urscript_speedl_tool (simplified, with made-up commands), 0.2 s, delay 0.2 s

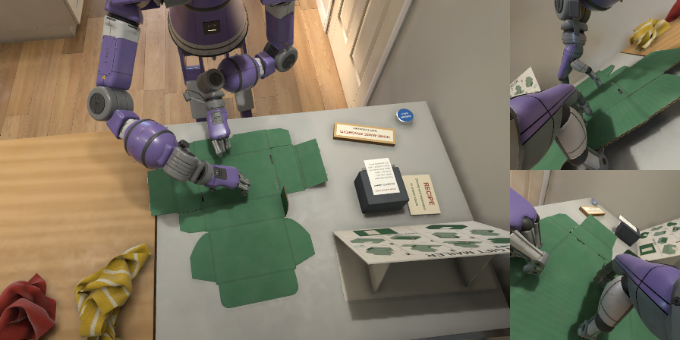R -88 996 453, 0 100 0, 99 0 12, 75, tips 15 1 124, 21 92 125, 4 92 126, -13 92 122. L -123 1018 588, 7 94 -34, -20 34 92, 31, tips 16 -15 107, 16 -78 108, 6 -44 75, -10 -40 66. Base. Camera 1030, -1 89 46, 100 1 0

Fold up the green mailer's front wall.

right: speedl(in_tool([0.002, -0.001, 0.040, 0.00, 0.00, 0.00]), a=5)
right: rq_move(55)
right: set_thumb([0.000, 0.000, 0.000])
right: set_index([0.000, 0.000, 0.000])
right: set_middle([0.000, 0.000, 0.000])
right: set_ring([0.000, 0.000, 0.000])
left: speedl(in_tool([0.000, 0.000, 0.000, 0.00, 0.00, 0.00]), a=5)
left: rq_move(174)
left: set_thumb([0.000, 0.000, 0.000])
left: set_index([0.000, 0.000, 0.000])
left: set_middle([0.000, 0.000, 0.000])
left: set_ring([0.000, 0.000, 0.000])
set_base([0.000, 0.000, 0.00])
